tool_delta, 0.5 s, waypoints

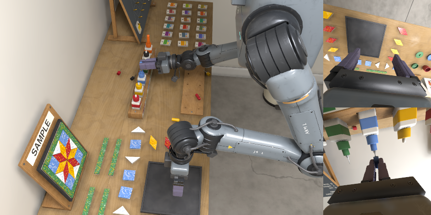R -80 970 1138, -97 20 11, -11 1 -99, 13. L 58 910 529, 0 100 0, -11 0 -99, 94. Base. Camera 1119, 0 74 67, 100 0 0

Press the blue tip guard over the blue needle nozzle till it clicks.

R522500504500501500487 L500500500
